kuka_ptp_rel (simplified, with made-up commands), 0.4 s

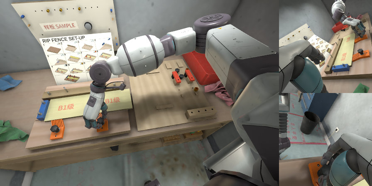R joints 94 38 -101 116 105 -53 -57, 453 22 90, 0 0 -100, -54 84 0, 27, tips 22 34 153, 34 81 154, 9 82 155. L joints 84 77 -74 79 144 -74 -87, 636 511 240, 8 -33 -94, -22 91 -34, 119, tips 21 14 152, 30 -130 154, 6 -130 154. Torso joints 528. Base. Head -27 54. Camera 144 -34 654, 53 -27 -81, -46 -89 0

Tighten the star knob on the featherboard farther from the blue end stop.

R: PTP_REL {A1 -1.85, A2 -0.41, A3 2.42, A4 -0.88, A5 0.82, A6 -4.18, A7 -4.65}
R: GRIP(8.6)
R: SET_thumb({thumb_x 1.6, thumb_y 15.9, thumb_z -4.2})
R: SET_index({index_x -1.2, index_y -7.7, index_z -1.6})
R: SET_middle({middle_x -0.6, middle_y -7.5, middle_z -3.0})
L: PTP_REL {A1 0.12, A2 0.31, A3 0.02, A4 0.87, A5 -0.21, A6 0.42, A7 0.44}
